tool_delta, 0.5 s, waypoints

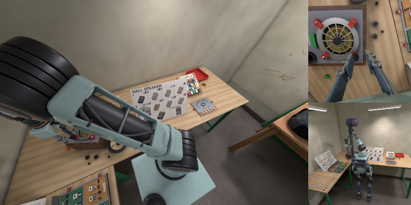R -465 565 199, -1 100 1, 28 1 -96, 33. Base. Head -24 52. Camera 1548, 0 79 61, 100 0 0

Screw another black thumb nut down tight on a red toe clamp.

R529539498500500388500 B500500500 E500500
